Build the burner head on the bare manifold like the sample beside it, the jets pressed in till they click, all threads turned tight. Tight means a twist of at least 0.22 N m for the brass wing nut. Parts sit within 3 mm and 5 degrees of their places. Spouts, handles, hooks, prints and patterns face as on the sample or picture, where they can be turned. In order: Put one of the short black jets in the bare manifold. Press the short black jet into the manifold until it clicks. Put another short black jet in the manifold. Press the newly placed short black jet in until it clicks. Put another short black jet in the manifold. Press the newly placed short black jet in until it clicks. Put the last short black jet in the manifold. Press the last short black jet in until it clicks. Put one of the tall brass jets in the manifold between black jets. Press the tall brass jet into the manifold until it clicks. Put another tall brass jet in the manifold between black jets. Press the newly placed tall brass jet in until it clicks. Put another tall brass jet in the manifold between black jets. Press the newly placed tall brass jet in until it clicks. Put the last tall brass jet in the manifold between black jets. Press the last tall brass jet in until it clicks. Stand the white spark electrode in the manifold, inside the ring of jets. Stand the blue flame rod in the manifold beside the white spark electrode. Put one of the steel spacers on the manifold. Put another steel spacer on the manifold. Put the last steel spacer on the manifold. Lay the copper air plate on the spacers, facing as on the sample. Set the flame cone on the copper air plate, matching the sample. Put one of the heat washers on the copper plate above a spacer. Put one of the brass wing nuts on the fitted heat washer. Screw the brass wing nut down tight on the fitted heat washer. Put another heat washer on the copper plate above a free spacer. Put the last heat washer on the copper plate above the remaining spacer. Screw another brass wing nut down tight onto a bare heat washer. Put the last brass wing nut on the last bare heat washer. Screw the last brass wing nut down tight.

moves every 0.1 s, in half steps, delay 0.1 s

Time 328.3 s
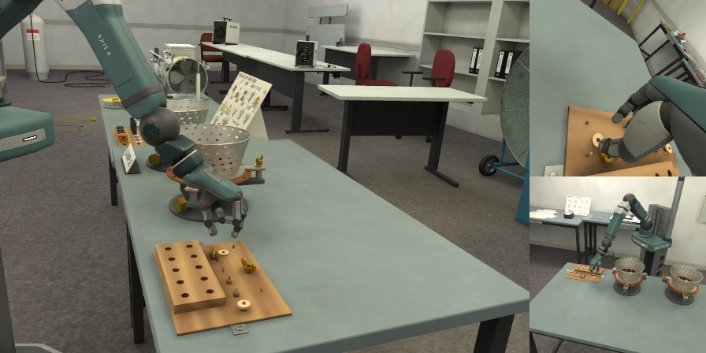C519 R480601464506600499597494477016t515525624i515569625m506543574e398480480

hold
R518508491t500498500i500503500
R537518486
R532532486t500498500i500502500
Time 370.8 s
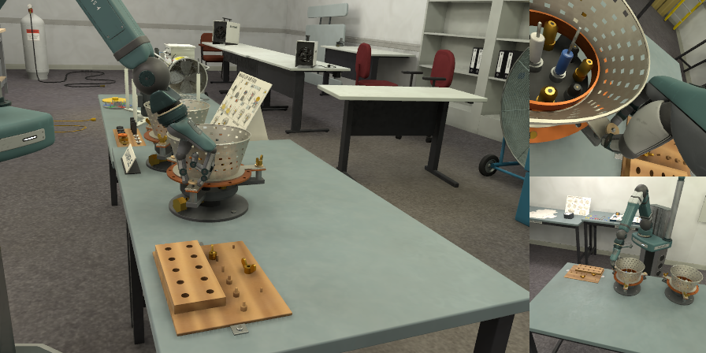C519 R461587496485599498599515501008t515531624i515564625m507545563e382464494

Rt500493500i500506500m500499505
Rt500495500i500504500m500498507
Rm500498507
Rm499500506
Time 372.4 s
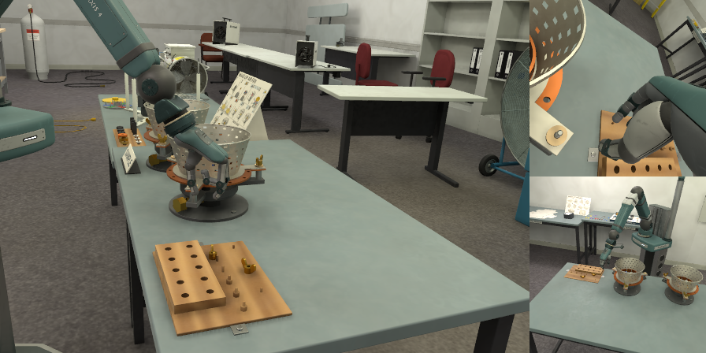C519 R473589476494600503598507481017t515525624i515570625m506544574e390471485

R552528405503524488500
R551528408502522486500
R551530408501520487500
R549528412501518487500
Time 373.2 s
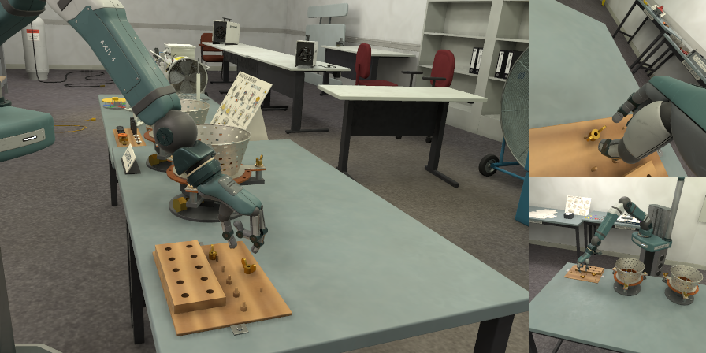C519 R492599444510599506589494455017t515525624i515570625m506544574e401487471

hold
hold
hold
R512506509500498500500t500498500i500501500
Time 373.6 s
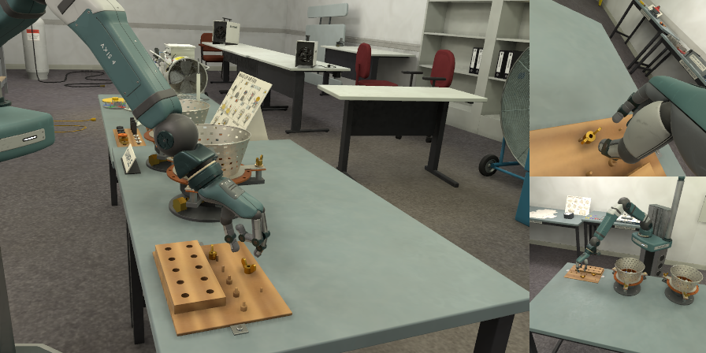C519 R493600443510599506589493455017t515525624i515570625m506544574e401487471

R526514518500496500500
R532522523500494500500
R529528523500494500500
R519530516
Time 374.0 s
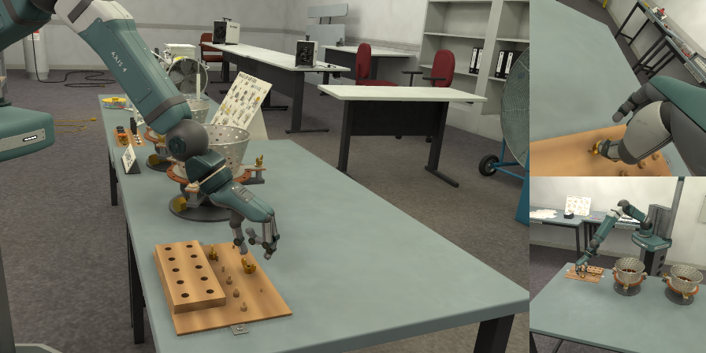C519 R499604448510599506591494458020t515523624i516571625m506544574e405493473

R506530505
R492518499
R482504496
R478500491500502500500
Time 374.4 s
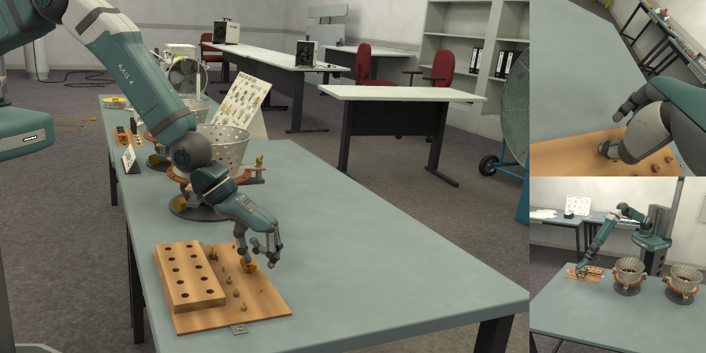C519 R498608448510599506591494458020t515523624i516571625m506544574e406495472

R483500483500504500500
R486500478500504500500
R491500477500504500500
R498500477500504500500
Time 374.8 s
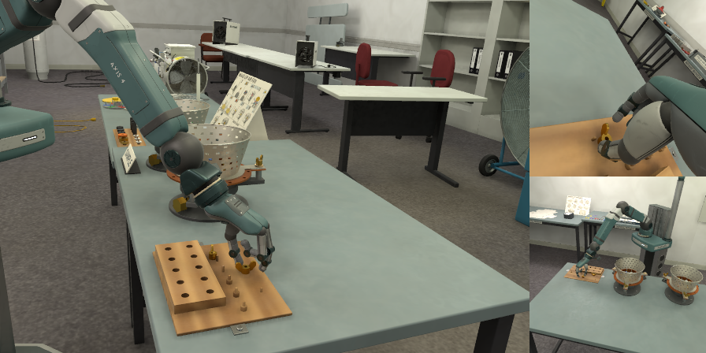C519 R495608444510599506589493456020t515523624i516571625m506544574e405494470

R503500478500504500500
R504500485
hold
hold
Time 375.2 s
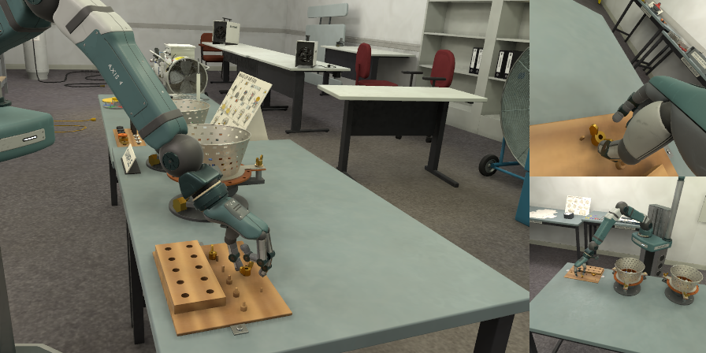C519 R495608441510599506589494454020t515523624i516571625m506544574e405495469

hold
R496500495t500505500i499496500
R493500490500502500500
R492502493i500496500
R494502499t500504500i500496500
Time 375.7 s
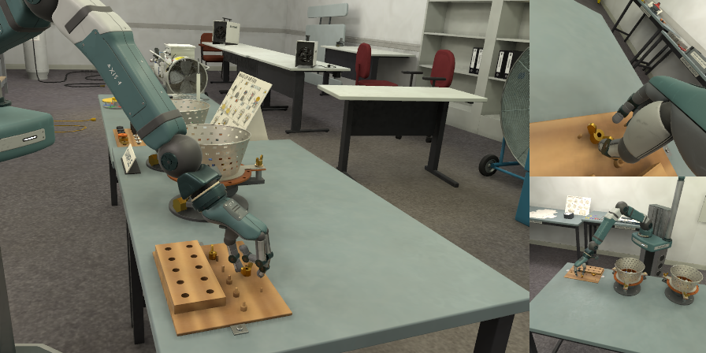C519 R495608440510599506588493454015t515526624i515568625m506544574e405495469

R494500502i500496500
Rt500503500i500496500
R495500504t500503500i500496500
R495502504t500504500i500496500
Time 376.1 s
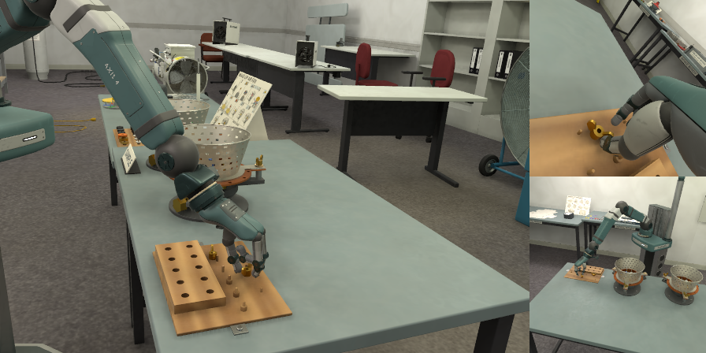C519 R493608440510599506588493453009t515530624i515563625m506544574e404494469

R495500504t500504500i501495500
R494500502t500504500i501495500
R494500502t500504500i501495500
R496500501t500504500i500495500
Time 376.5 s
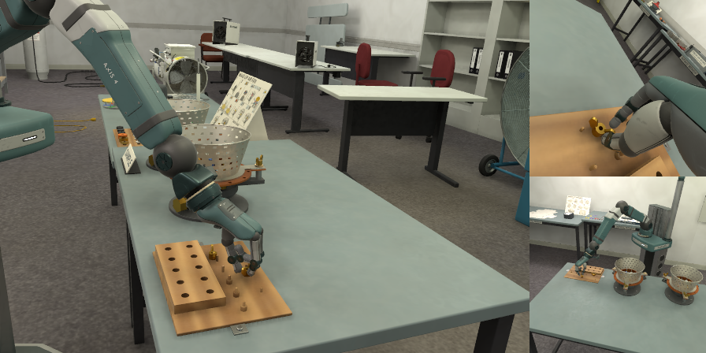C519 R492608441510599506588494453001t515535624i516558625m506544574e404493469

Rt500504500i500495500
Rt500504500i501495500
Rt500501500i500498500
R498498501t500504498i501495497m500500499
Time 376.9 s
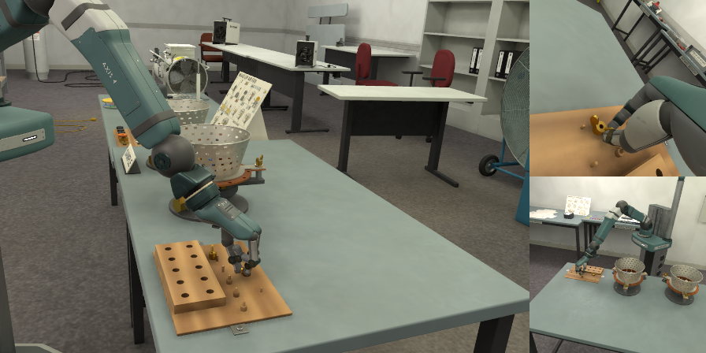C519 R492608441510599506588493453000t515538625i516554626m506544574e404493469

R496482508t501508497i502491496m500500497
R489464518500498500500t501511496i502490495
R474454542500494500500t501510497i501491497m500500497
R461452566498490501500m500500497
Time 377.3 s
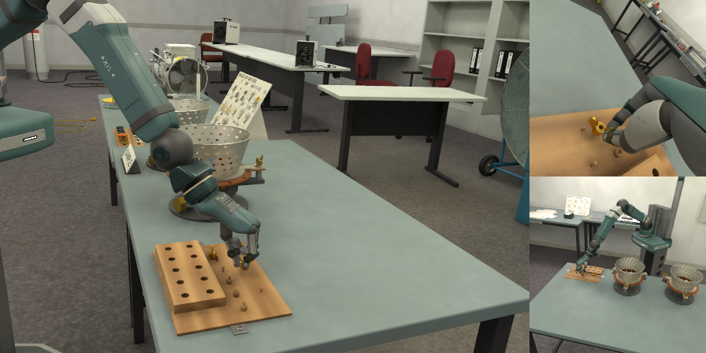C519 R490603443511599506589493454000t515539624i517553625m506544572e401487472

R452454580498488501500m500500497
R448456585501488502500i502490496m500500497
R448458588501486502500
R449458590500484503500m500500497
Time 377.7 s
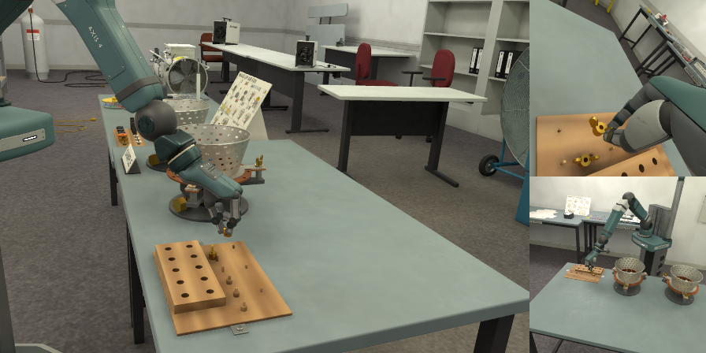C519 R479594460510599506592493462000t515539624i517553625m506544568e392474480

R449460590500484503500
R449460590501484502500m500500497
R449460590501484502500
R451462586501482502500t502509497m500501498
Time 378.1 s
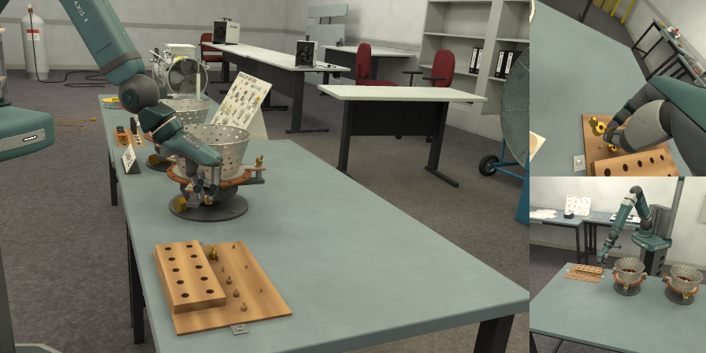C519 R468585478509599507596494473000t515539624i517553625m506544565e381464489

R462470570500486503500
R474478552501490502500
R487488529500494500500
hold
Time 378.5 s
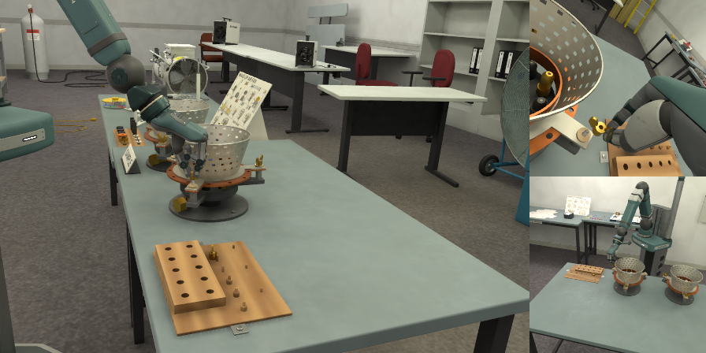C519 R461579491507599507598494482000t515539624i517553625m506545563e373459493

hold
R501500502501500502500
hold
hold
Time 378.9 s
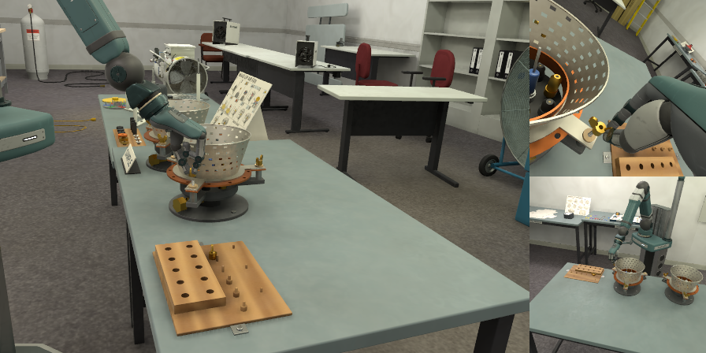C519 R461579492507599507598494483000t515539624i517553625m506545563e373459493

hold
R500502500503502500500
R500506500507508502500
R502510499510512503500
R502510499508510501500
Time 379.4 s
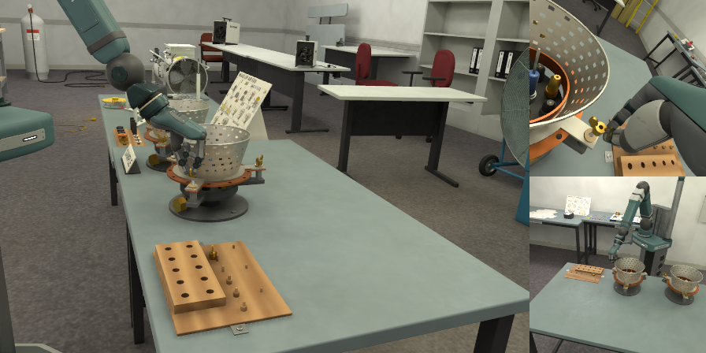C519 R461580492506599510598496479000t515539624i517553625m506545563e375460493

R500506500
R499506498
R499510498
R500512500
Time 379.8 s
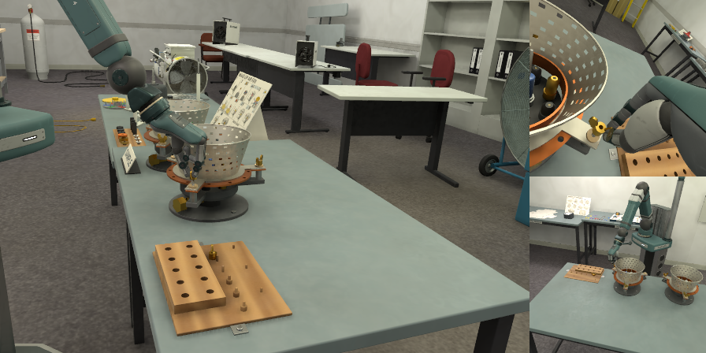C519 R461581492506599512597497476000t515539624i517553625m506545563e376460492

R498510501
R498508501
R500504500
hold
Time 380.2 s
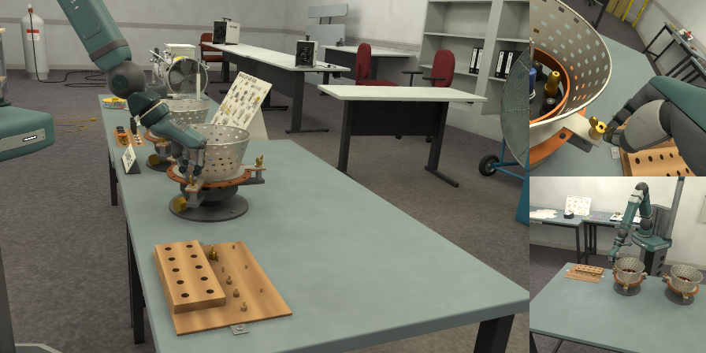C519 R461584492506599513597497476000t515539624i517553625m506545563e377461492

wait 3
R500502500t502505498i501495498
Rt500501500i500499500
R498504501t500498500i500502500
R494504502502502499500t500496500i500504500
R492504503t500491500i499510500m500500502
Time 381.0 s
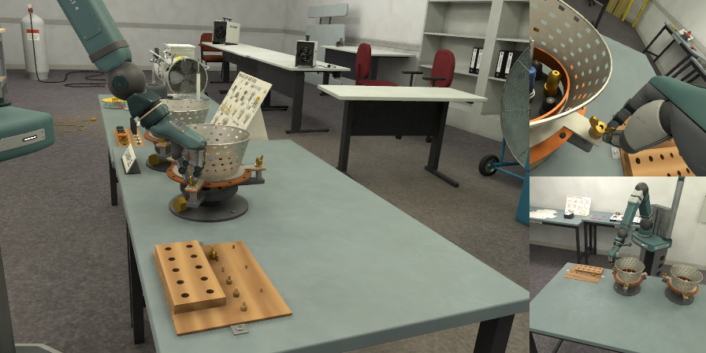C519 R460584492506599513597497476000t515537624i517555626m506545563e377461492

R491502502502502499500t500482500i499522499m500498504
R482502499502502499500i499521499m500499507
R472502496i499511500m500500505
R464502504i499501500m500500506
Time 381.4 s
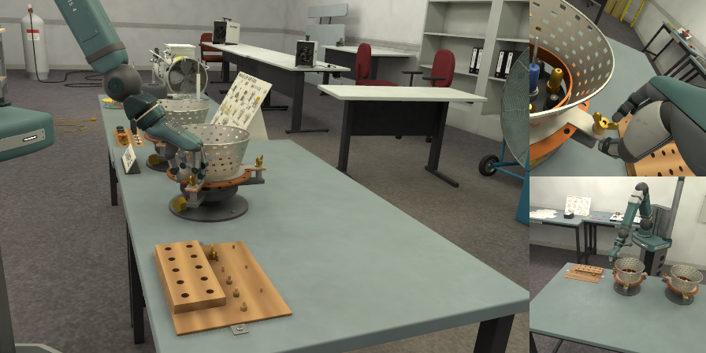C519 R458585492507599514597496474021t515523624i516574625m506544568e377461492

R461504518500496500500
R473504537501492502500i500497500
R492502550501488502500i501496500m500500501
R522502546500488500500i502496500m500500501
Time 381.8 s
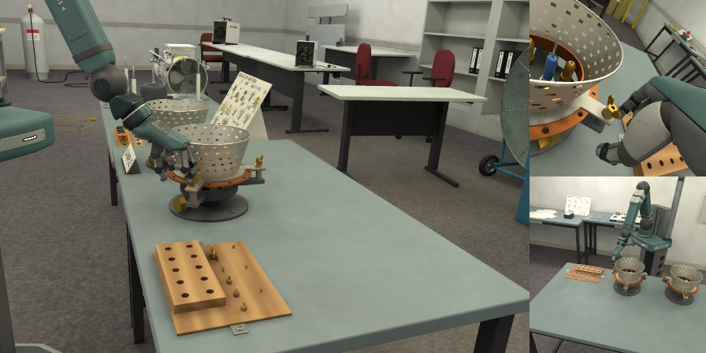C519 R450585496507599514597497477026t515519624i513577625m506544573e373459494

R549502536
R551502505500500500500i502502501
R539504476501506502500i501505501
R508502457501510502500i500505501
